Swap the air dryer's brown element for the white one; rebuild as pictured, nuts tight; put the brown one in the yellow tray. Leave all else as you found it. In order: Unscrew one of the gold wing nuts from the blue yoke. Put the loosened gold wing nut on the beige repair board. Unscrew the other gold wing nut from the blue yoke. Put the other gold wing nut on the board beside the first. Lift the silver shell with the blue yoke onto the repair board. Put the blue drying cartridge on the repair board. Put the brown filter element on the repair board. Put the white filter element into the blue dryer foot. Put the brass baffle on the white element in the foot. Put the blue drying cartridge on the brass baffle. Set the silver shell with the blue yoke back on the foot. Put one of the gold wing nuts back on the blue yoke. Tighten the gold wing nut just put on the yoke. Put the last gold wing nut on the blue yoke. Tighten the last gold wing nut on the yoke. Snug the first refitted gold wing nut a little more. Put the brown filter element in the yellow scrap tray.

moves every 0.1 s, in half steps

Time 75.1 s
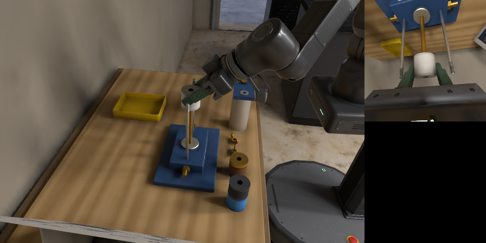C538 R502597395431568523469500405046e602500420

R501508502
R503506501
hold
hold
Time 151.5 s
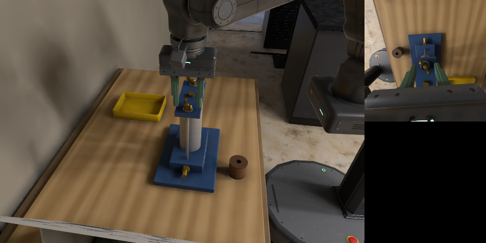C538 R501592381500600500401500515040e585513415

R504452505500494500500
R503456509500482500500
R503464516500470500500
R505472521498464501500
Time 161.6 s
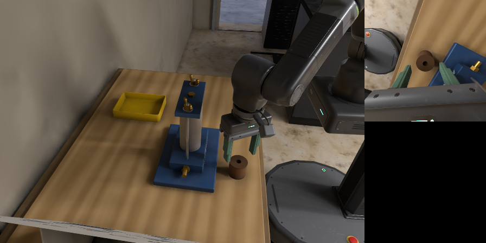C538 R535632378500600500406500467064e595510409

R503542501500498500500
R503552501
R501546502
R501532502
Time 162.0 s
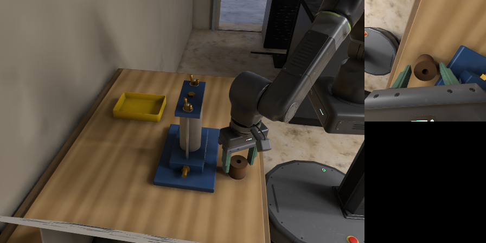C538 R535642378500600500406500466064e591515405

R503514501
R503504501
hold
R503498501500500500460
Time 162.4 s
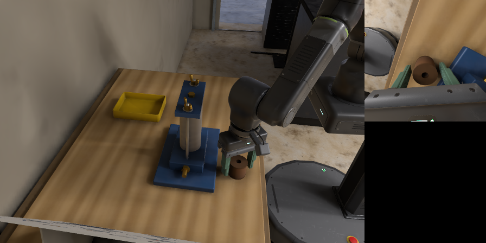C538 R535645378500600500406500466064e590516405

R503498501500500500460
R503498501500500500460
R501498502500500500460
R501498502500500500490
R501498502498500501490
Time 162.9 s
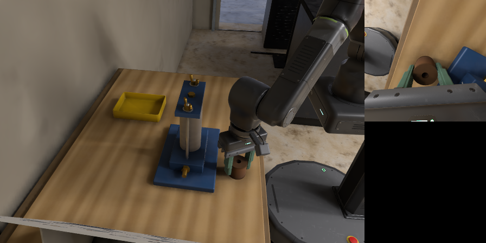C538 R535645378500600500406500466047e590516405

R503498501498500501490
hold
hold
hold
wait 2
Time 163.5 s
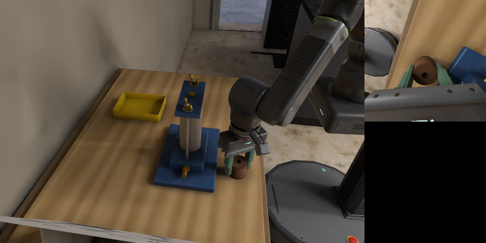C538 R535645378500600500406500466047e590516405

R501486502
R502472506
R508466523
R514466546
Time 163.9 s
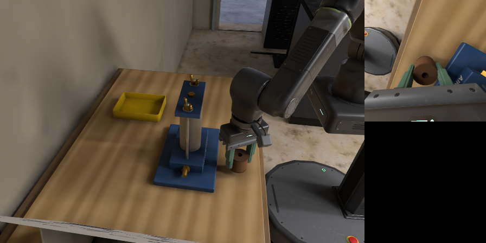C538 R536641380500600499406500466047e592513407

R518470574
R520474597
R515478607
R507480610
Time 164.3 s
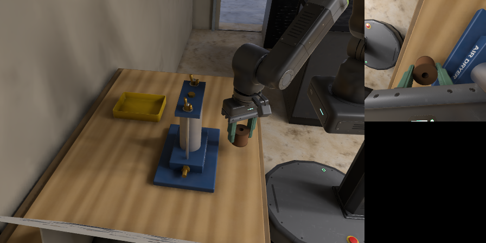C538 R539635402500600499406499466047e595505419

R495484610
R483488608
R467490605
R452490598
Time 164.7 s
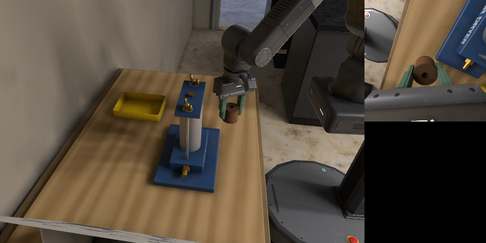C538 R536633422500600499406500466047e593501431

R435492587
R422494574
R411494559
R402494547
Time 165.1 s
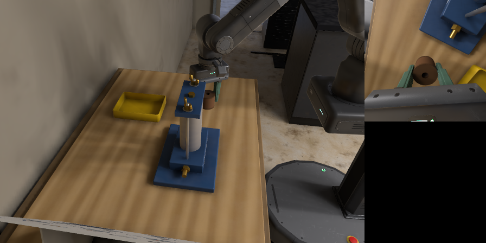C538 R517631440500600499406500466047e584506439

R398496536
R395498527
R394500518
R393500515
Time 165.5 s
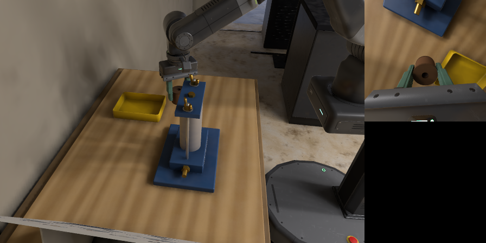C538 R496631445501600499406500466047e571517443

R391500511
R391500511
R397502515
R409502519
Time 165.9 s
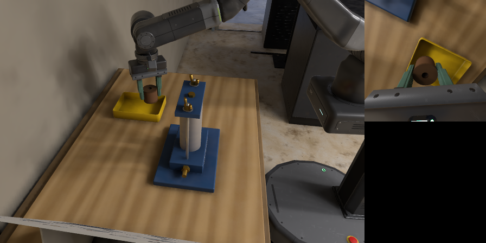C538 R473632448501600499406501466047e557535444

R435502521
R462500518
R482498510
hold
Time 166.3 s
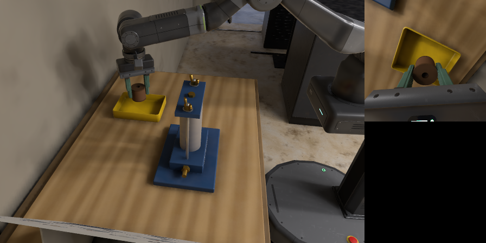C538 R462632452500600499406500466047e551546446

R503498501
hold
R503500501
R503508501502502499500
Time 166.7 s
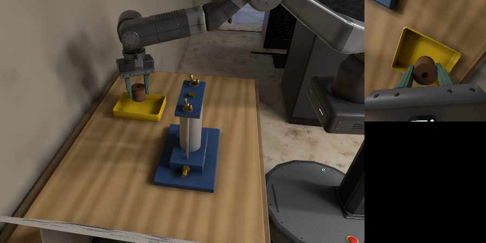C538 R463633452500600500406500466047e551546446

R502518499
R502528499
R503532501
R503534501
